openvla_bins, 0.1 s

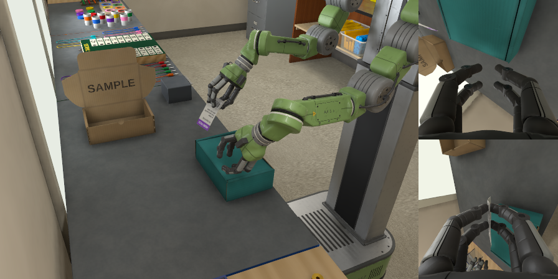R 15 -125 1284, -61 77 18, 68 40 61, 0, tips 18 -6 146, 18 7 146, -18 7 147, -18 -6 145. L 53 58 1056, -51 45 74, 33 89 -31, 22, tips 18 19 147, 18 -19 147, -18 -18 146, -18 19 146. Base. Camera 1534, 0 -84 -55

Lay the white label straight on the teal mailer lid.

128 128 128 128 128 128 0 128 128 128 128 128 128 128 128 128 128 128 128 128 128 128 128 128 128 44 128 128 128 128 128 128 128 128 128 128 128 128 129 134 128
